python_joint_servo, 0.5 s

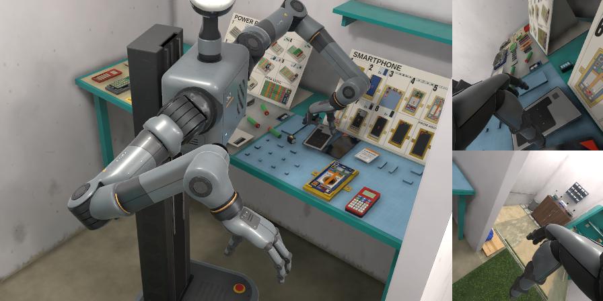R joints -36 55 62 136 82 -87 8, 353 -494 254, 0 0 -100, 100 0 0, 96, tips 17 -13 122, 29 106 123, 6 107 125, -18 107 121. L joints 59 96 -87 106 -80 95 10, 337 396 47, -1 1 -100, 98 -19 -1, 69, tips 17 12 122, 29 -104 124, 6 -43 75, -13 -40 66. Torso joints 672. Base. Camera 521 -1208 1026, -26 78 -57, 94 33 2
right.servo_j([-0.627, 0.961, 1.088, 2.376, 1.431, -1.523, 0.132])
right.gripper.move(0.096)
right.move_thumb(0.017, -0.013, 0.122)
right.move_index(0.029, 0.106, 0.123)
right.move_middle(0.006, 0.107, 0.125)
right.move_ring(-0.018, 0.107, 0.121)
left.servo_j([1.037, 1.667, -1.515, 1.843, -1.398, 1.660, 0.170])
left.gripper.move(0.069)
left.move_thumb(0.017, 0.012, 0.122)
left.move_index(0.029, -0.104, 0.124)
left.move_middle(0.006, -0.043, 0.075)
left.move_ring(-0.013, -0.040, 0.066)
torso.move(0.672)
base.move(0.000, 0.000, 0.000)

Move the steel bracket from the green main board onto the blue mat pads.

right.servo_j([-0.627, 0.963, 1.085, 2.373, 1.430, -1.521, 0.130])
left.servo_j([1.079, 1.568, -1.498, 1.880, -1.494, 1.716, 0.122])
left.gripper.move(0.052)
left.move_thumb(0.017, 0.002, 0.123)
left.move_index(0.027, -0.089, 0.123)
left.move_middle(0.006, -0.044, 0.074)
